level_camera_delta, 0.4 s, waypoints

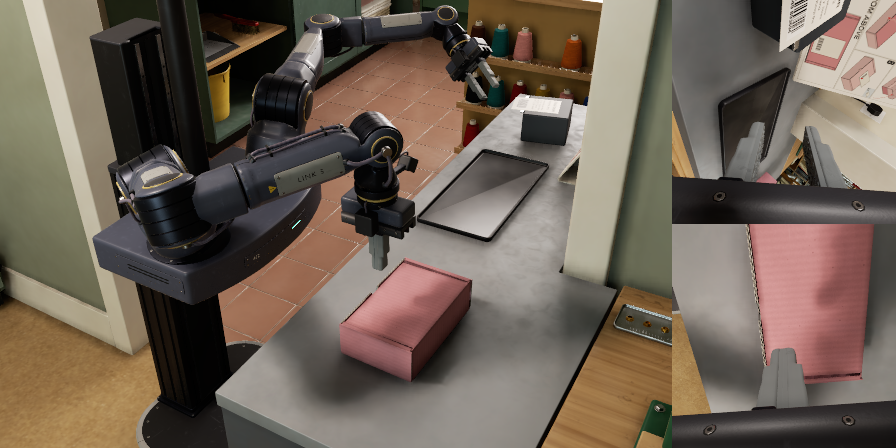R 40 736 1013, 2 100 0, 84 -2 -55, 0. L 340 756 1742, 41 50 -76, 58 -79 -21, 34. Base. Camera 888, -2 55 84, 100 4 0

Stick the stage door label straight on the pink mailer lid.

R498500496500500500501 L498497496500500500500 B487593501
